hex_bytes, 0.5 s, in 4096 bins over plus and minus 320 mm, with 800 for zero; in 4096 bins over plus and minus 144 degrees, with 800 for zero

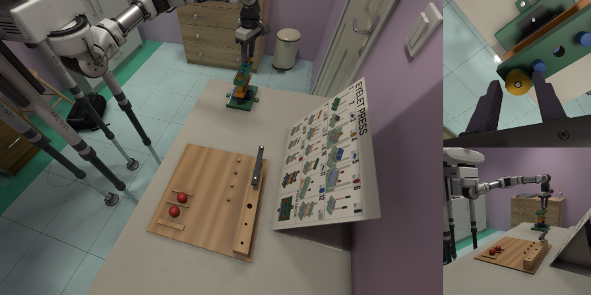R 87 468 802, 0 100 0, -65 1 -76, 37. Base. Camera 639, -4 81 59, 100 5 0

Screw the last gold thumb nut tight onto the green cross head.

8018038037FB7FD4A4A9D800800800
